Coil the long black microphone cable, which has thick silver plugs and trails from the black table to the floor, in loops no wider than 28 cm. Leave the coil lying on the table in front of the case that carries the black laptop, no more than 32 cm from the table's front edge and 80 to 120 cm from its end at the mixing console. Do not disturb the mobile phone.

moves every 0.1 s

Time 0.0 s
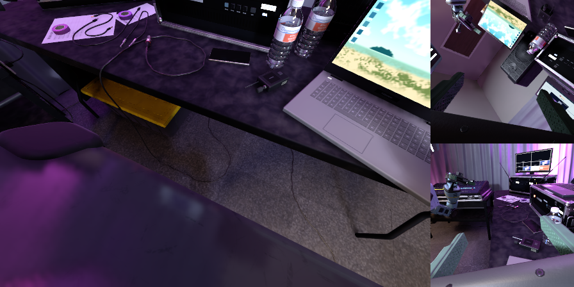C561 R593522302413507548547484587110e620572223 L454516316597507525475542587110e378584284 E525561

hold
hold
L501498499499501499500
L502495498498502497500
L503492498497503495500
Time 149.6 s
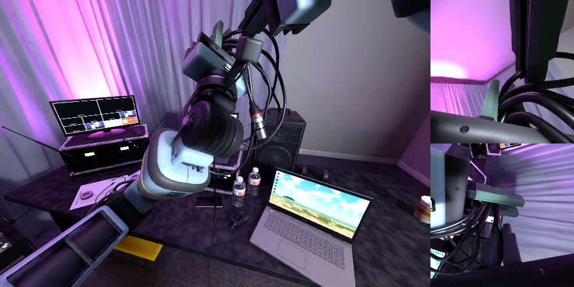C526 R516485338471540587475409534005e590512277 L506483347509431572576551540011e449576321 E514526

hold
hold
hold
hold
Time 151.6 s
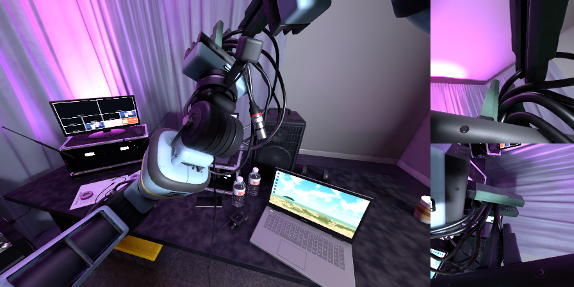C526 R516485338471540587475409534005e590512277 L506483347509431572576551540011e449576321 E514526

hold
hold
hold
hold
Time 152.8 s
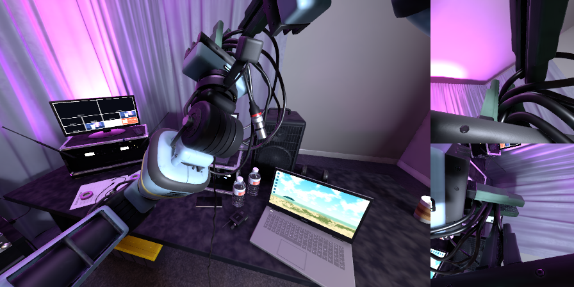C526 R516485338471540587475409534005e590512277 L506483347509431572576551540011e449576321 E514526

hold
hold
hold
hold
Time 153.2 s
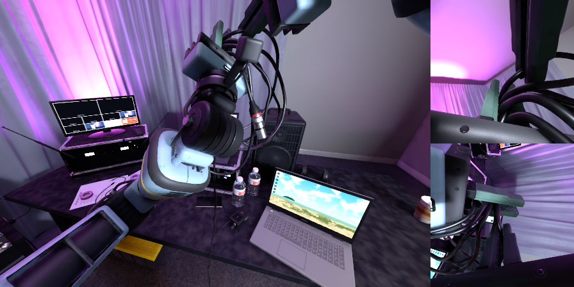C526 R516485338471540587474409534005e590512277 L506483347509431572576551540011e449576321 E514526

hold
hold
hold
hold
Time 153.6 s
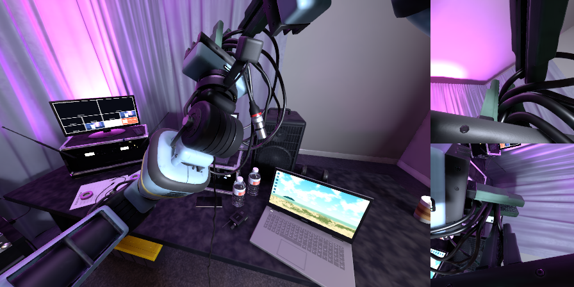C526 R516485338471540587475409534005e590512277 L506483347509431572576551540011e449576321 E514526

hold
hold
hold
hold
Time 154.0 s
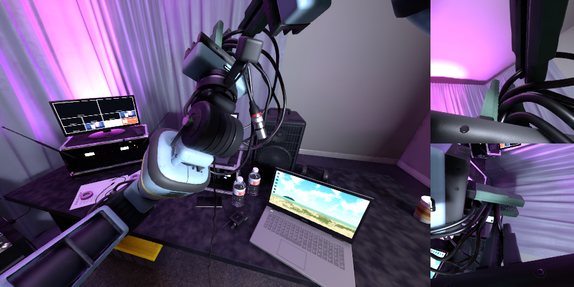C526 R516485338471540587475409534005e590512277 L506483347509431572576551540011e449576321 E514526

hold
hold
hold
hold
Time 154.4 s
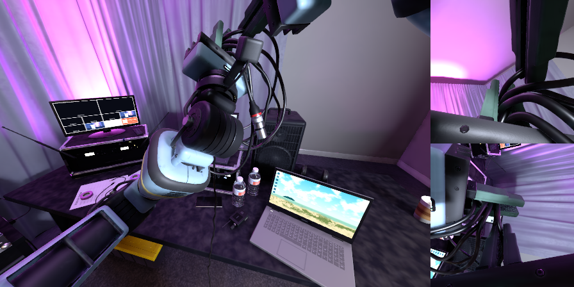C526 R516485338471540587475409534005e590512277 L506483347509431572576551540011e449576321 E514526

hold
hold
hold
R500500500500500500526
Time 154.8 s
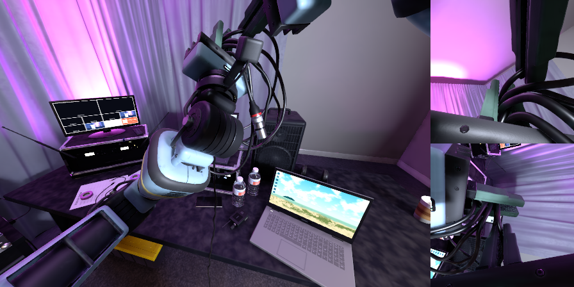C526 R516485338471540587475409534005e590512277 L506483347509431572576551540011e449576321 E514526

hold
hold
hold
R503498494500498501500
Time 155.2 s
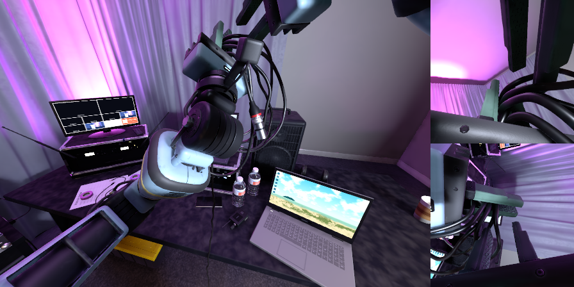C526 R516485338470540586475409534031e590512277 L506483347509431572576551540011e449576321 E514526

R511492481500490504500
R522488471500485508500
R533493470497488513500
R539500474494493518500 L501499500
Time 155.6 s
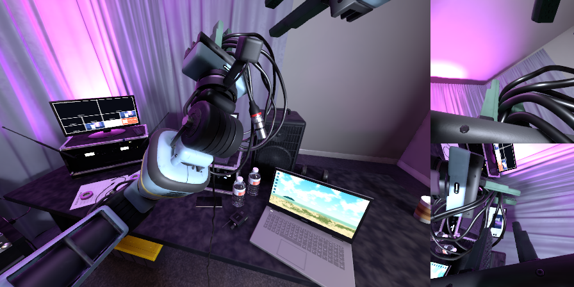C525 R526482327450536579484407532031e601519274 L506482347509431572576551540011e449576321 E514526

R543504477491496521500
R547507479490498522500
R548508480489499523500
R545513482488500524500
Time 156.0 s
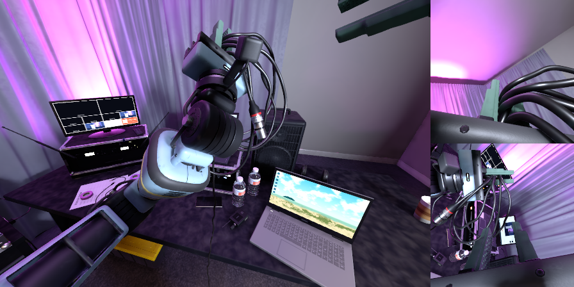C526 R547485318437527573514412546031e618534267 L506482347509431572576551540011e449575321 E514526

R536524488484502525500
R528535495480505527500
R522544500477507528500e519548480
R518549503475507529500e515548477
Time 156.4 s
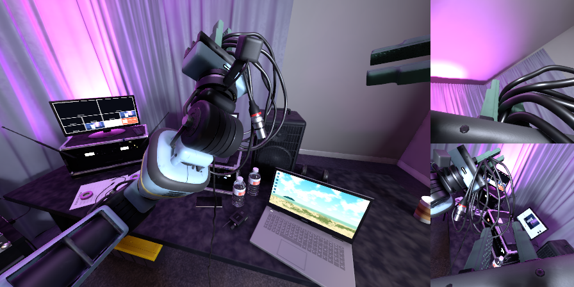C526 R559502315432522570550444566031e629553258 L506482347509431572576551540011e449575321 E514526

R517550504474508529500
R517550504474508529500 L500498499500501500500
R516552504474508529500 L501500500500505500500
R514550504474508529504 L501500500500509500500
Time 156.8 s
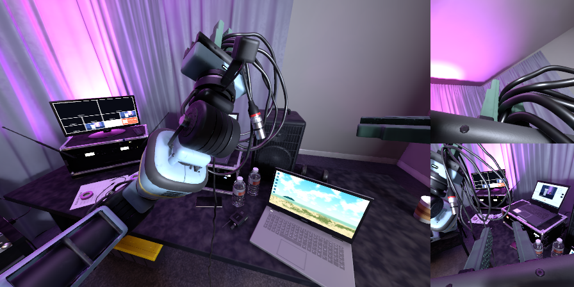C526 R566524317432518571572500569031e635573244 L506482347513431571578551536011e448576321 E514526

R509549503473508529500 L501500500500511500500
R502549502472509529511 L501499500500511500500
R493549501471510530500 L502499499500511500500
R487548500470510530507 L502499499500511500500
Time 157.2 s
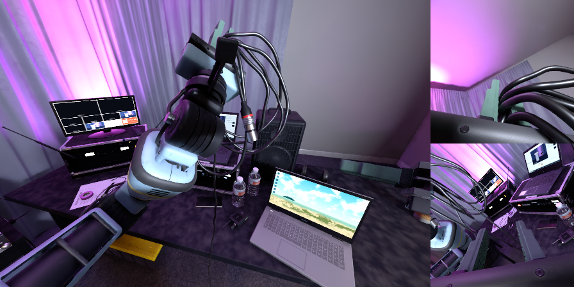C526 R566546318434518573567558546048e635585230 L507482347524431568583551523011e444577321 E514526

R484548500470509530500 L502500499500511500500
R483547500470509530506 L502500499500511500500
R483547500470510530500e484531491 L501500500500511500500
R484547500470510530507e480534491 L501499499500511500500
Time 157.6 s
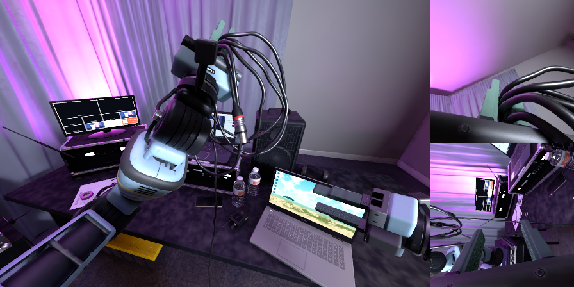C526 R558567318436520574533594503061e631597225 L508483346535430563586551509011e440579321 E514526

R484548500470509530500 L502499499499511500500
R483547499470509529507 L502499499499509500500
R479545499472509528500 L501499499500505500500
R474544500474509527507
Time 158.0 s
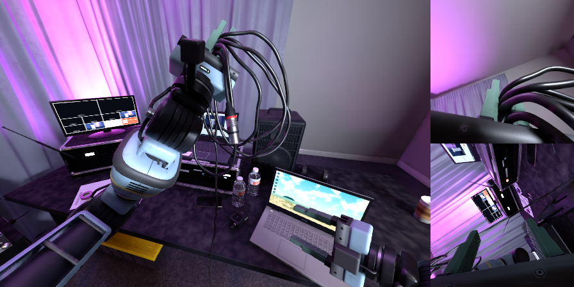C526 R549588318436523573488591460075e619612220 L508483346541431559586551500011e436579321 E514526

R469542500475508525500
R466540500477508523508
R464540500478508523500
R463540500478507523507e451525489
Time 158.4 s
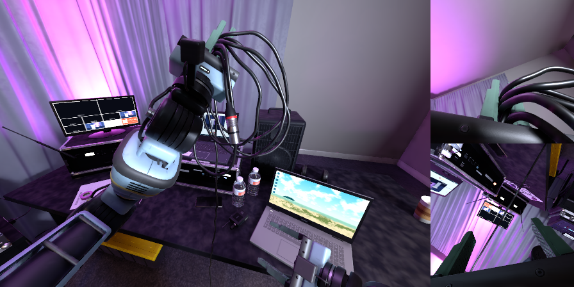C526 R534606318435525572453561436090e597628216 L508483346541430559586551500011e436579320 E514526

R463539500478507523500e451520488
R464539500478507523508e449517486
R463539500478507523500e448512485
R469534500481506519500e457507487
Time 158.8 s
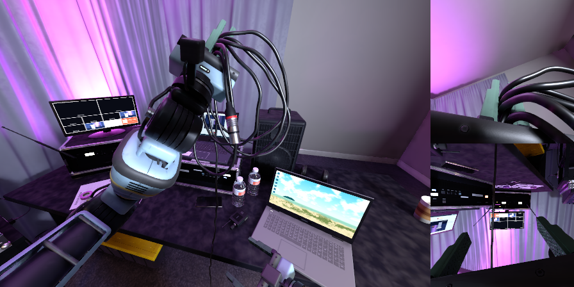C526 R517623318434525570432517429099e575635210 L508482346541430559586551500011e436579321 E514526

R484517499490503510500e478503493
R496505499e494501498
hold
hold
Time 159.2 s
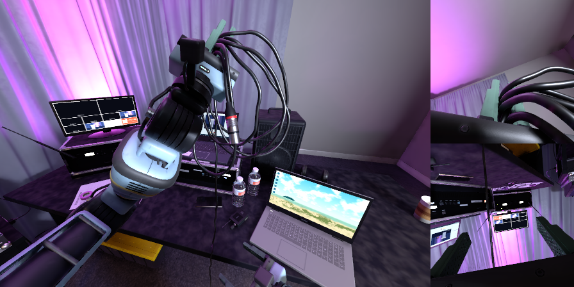C526 R515626318433525570430510430099e569636208 L508482346541430559586551500011e436579320 E514526

hold
hold
hold
hold
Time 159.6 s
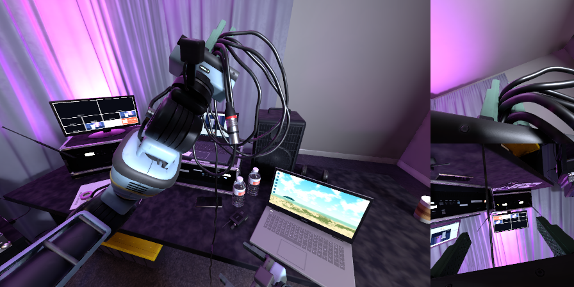C526 R515626318433526570430510430099e569636208 L508482346541430559586551500011e436579320 E514526

hold
hold
hold
hold
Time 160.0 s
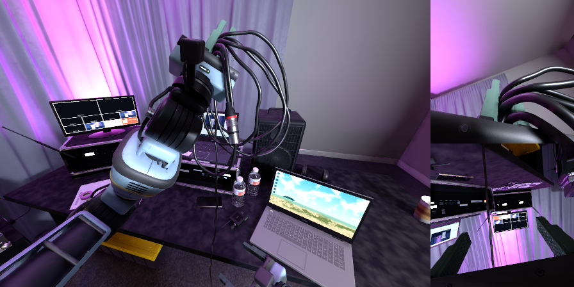C526 R515626318433526570430510430099e569636208 L508482346541430559586551500011e436579320 E514526

hold
hold
hold
hold
